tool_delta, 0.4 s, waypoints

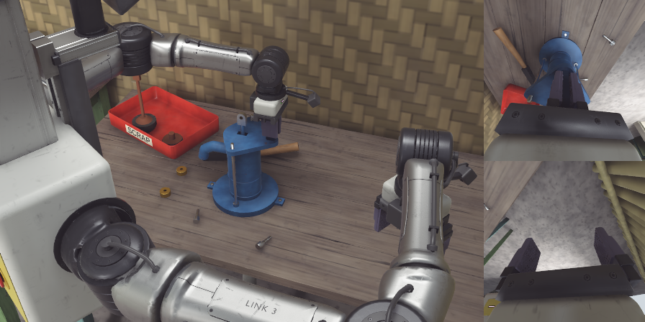R 243 726 709, 0 100 0, 62 0 -79, 94. L 36 852 1206, 0 100 0, -38 0 -93, 10. Base. Camera 1083, -3 62 79, 100 4 0

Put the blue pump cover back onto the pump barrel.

R501500500 L500499503500499500490 B500500500
